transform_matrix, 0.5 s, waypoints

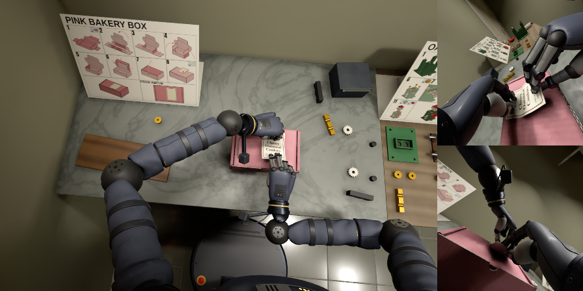R 445 -12 109, 83 1 -56, 56 1 83, 0, tips 15 40 124, 24 53 125, 6 53 125, -10 43 56, -22 42 51. L 525 -10 88, 7 -26 -96, -25 93 -27, 0, tips 17 -45 123, 24 -54 125, 6 -51 125, -10 -41 60, -22 -40 55. Base. Camera 245 155 947, 26 1 -97, 10 -100 1
right matrix: -0.013 0.558 0.830 0.445 1.000 0.009 0.010 -0.012 -0.002 0.830 -0.558 0.109; gripper: 0.000; thumb: 0.015 0.040 0.124; index: 0.024 0.053 0.125; middle: 0.006 0.053 0.125; ring: -0.010 0.043 0.056; little: -0.022 0.042 0.051
left matrix: -0.966 -0.250 0.071 0.525 -0.260 0.930 -0.258 -0.010 -0.002 -0.268 -0.963 0.088; gripper: 0.000; thumb: 0.017 -0.045 0.123; index: 0.024 -0.054 0.125; middle: 0.006 -0.051 0.125; ring: -0.010 -0.041 0.060; little: -0.022 -0.040 0.055
base: 0.000 0.000 0.000

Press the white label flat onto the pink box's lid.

right matrix: -0.014 0.559 0.829 0.446 1.000 0.008 0.011 -0.013 0.000 0.829 -0.559 0.108; gripper: 0.025; thumb: 0.015 0.024 0.124; index: 0.024 0.065 0.125; middle: 0.006 0.065 0.125; ring: -0.010 0.041 0.061; little: -0.021 0.040 0.056
left matrix: -0.966 -0.250 0.070 0.525 -0.259 0.933 -0.249 -0.010 -0.003 -0.259 -0.966 0.079; thumb: 0.021 -0.080 0.103; index: 0.019 -0.035 0.116; middle: 0.004 -0.034 0.115; ring: -0.010 -0.042 0.057; little: -0.021 -0.041 0.053
base: 0.000 0.000 -0.001
